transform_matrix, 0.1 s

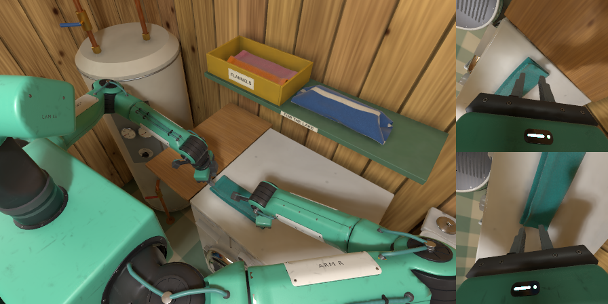R 465 -222 77, 25 7 -97, 87 42 25, 29. L 494 21 78, 23 -11 -97, 89 43 16, 29. Base. Camera 52 -377 899, 54 39 -75, 56 -83 -3
right matrix: -0.421 0.872 0.251 0.465 0.906 0.419 0.065 -0.222 -0.048 0.255 -0.966 0.077; gripper: 0.029
left matrix: -0.399 0.888 0.228 0.494 0.896 0.430 -0.107 0.021 -0.193 0.162 -0.968 0.078; gripper: 0.029
base: 0.000 0.000 0.000

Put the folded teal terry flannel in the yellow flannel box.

right matrix: -0.536 0.812 0.231 0.467 0.843 0.528 0.100 -0.223 -0.041 0.249 -0.968 0.077
left matrix: -0.523 0.831 0.189 0.497 0.830 0.547 -0.108 0.021 -0.193 0.101 -0.976 0.078
